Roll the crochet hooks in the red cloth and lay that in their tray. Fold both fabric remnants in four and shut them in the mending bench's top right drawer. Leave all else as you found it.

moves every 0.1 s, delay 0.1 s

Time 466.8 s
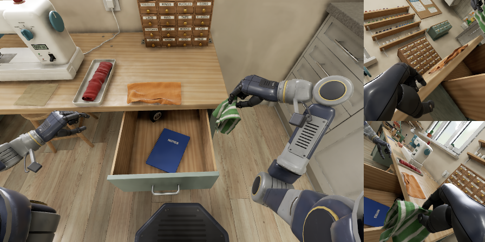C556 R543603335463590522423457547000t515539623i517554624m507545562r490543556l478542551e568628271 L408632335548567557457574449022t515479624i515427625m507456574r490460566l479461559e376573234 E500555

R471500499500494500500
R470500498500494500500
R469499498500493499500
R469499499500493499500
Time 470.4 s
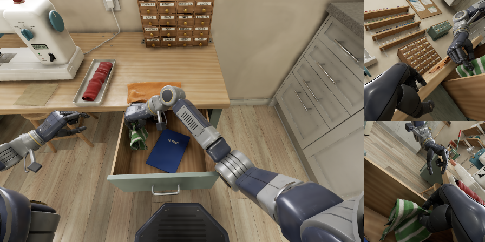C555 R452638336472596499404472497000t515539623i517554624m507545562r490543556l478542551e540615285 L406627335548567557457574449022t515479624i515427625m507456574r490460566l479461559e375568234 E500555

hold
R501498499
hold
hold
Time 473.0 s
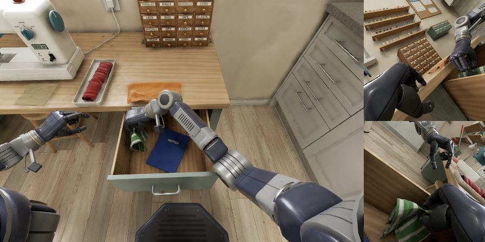C555 R450645337474597499403474498000t515539623i517554624m507545562r490543556l478542551e539615285 L406627335548567557457574449022t515479624i515427625m507456574r490460566l479461559e375568234 E500555

R506501499
R506501500
R506501500
R506501499500500499500
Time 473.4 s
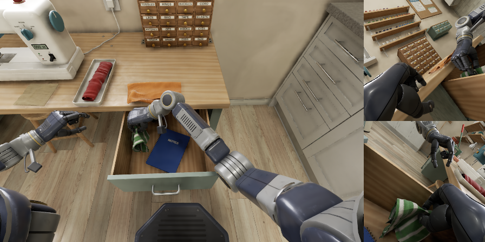C555 R453646338474597499403474498000t515539623i517554624m507545562r490543556l478542551e540616285 L406627335548567557457574449022t515479624i515427625m507456574r490460566l479461559e375568234 E500555

R506501499
R506501499
R506501499
R506501500
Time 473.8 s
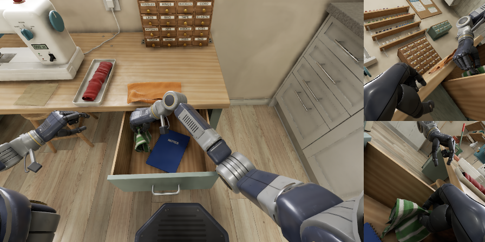C555 R455647338475597499403475498000t515539623i517554624m507545562r490543556l478542551e541616284 L406627335548567557457574449022t515479624i515427625m507456574r490460566l479461559e375568234 E500555

R506501500
R506501499500500499500
R506502499
R506502499
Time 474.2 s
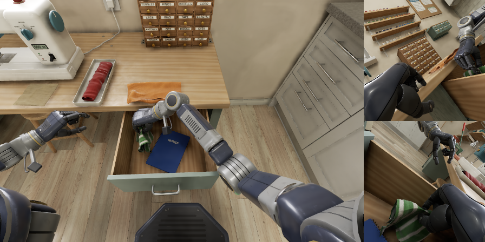C555 R457648338476597499403476498000t515539623i517554624m507545562r490543556l478542551e542617283 L406627335548567557457574449022t515479624i515427625m507456574r490460566l479461559e375568234 E500555

R506501499
R505501499
R505502499500500499500
R506502499
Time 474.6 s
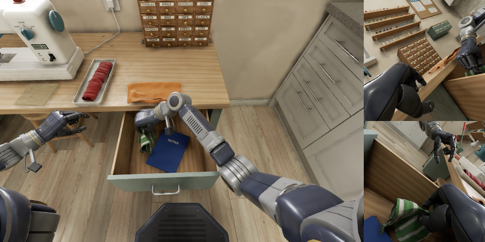C555 R459649338476597499403476498000t515539623i517554624m507545562r490543556l478542551e543618283 L406627335548567557457574449022t515479624i515427625m507456574r490460566l479461559e375568234 E500555

R506502499
R506502499500500499500
R506502500
R505502499
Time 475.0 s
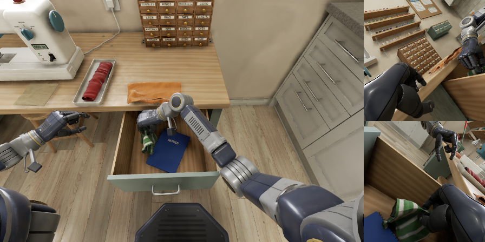C555 R462650338478598499403478498000t515539623i517554624m507545562r490543556l478542551e544618282 L406627335548567557457574449022t515479624i515427625m507456574r490460566l479461559e375568234 E500555

R505502499
R506501499501500499500
R506502499
R505502499
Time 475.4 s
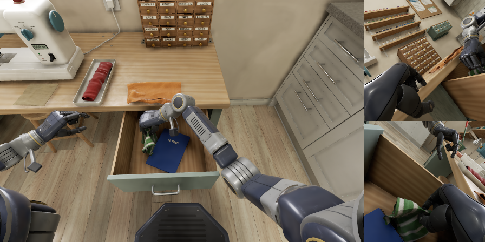C555 R464651338479598500402479498000t515539623i517554624m507545562r490543556l478542551e545619281 L406627335548567557457574449022t515479624i515427625m507456574r490460566l479461559e375568234 E500555

R505502500
R506502500500500499500
R506503499
R505502499
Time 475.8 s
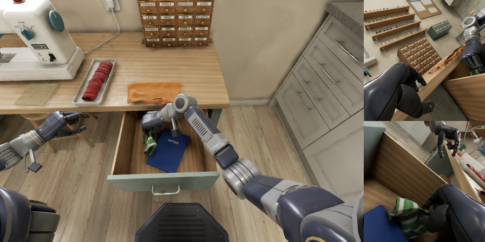C555 R466652338480598499402480498000t515539623i517554624m507545562r490543556l478542551e546619281 L406627335548567557457574449022t515479624i515427625m507456574r490460566l479461559e375568234 E500555

R505502499
R505502499500500499500
R506503499
R506503499
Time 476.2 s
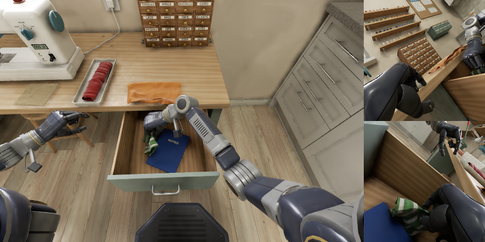C555 R468654338481598499402481498000t515539623i517554624m507545562r490543556l478542551e547620280 L406627335548567557457574449022t515479624i515427625m507456574r490460566l479461559e375568234 E500555

R505503499
R505502499500500499500
R505503499
R505503499
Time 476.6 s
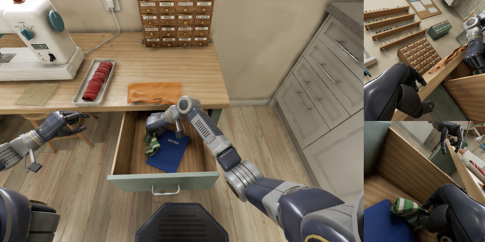C555 R470655338482598499402482498000t515539623i517554624m507545562r490543556l478542551e548621279 L406627335548567557457574449022t515479624i515427625m507456574r490460566l479461559e375568234 E500555

R505503499
R505502500500500499500
R505502500
R505503500
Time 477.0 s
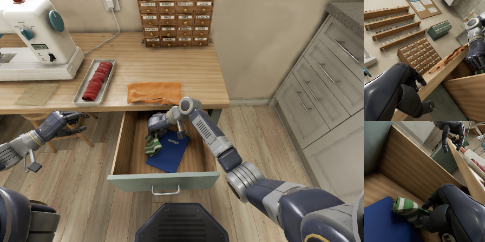C555 R472657338483598499402483498000t515539623i517554624m507545562r490543556l478542551e548621279 L406627335548567557457574449022t515479624i515427625m507456574r490460566l479461559e375568234 E500555

R505503499
R504503499
R504503499500500499500
R505503499
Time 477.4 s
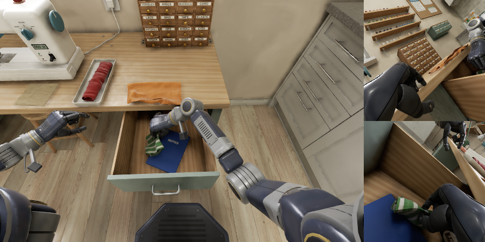C555 R474659338483599499402483498000t515539623i517554624m507545562r490543556l478542551e549621278 L406627335548567557457574449022t515479624i515427625m507456574r490460566l479461559e375568234 E500555

R505503499
R505504499
R505504499500500499500
R504503500
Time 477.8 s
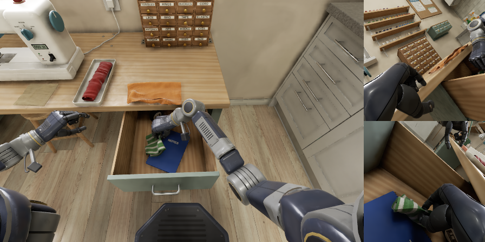C555 R476660337484599499401484498000t515539623i517554624m507545562r490543556l478542551e550622277 L406627335548567557457574449022t515479624i515427625m507456574r490460566l479461559e375568234 E500555

R504503500
R505503500
R505504499500500499500
R504504499
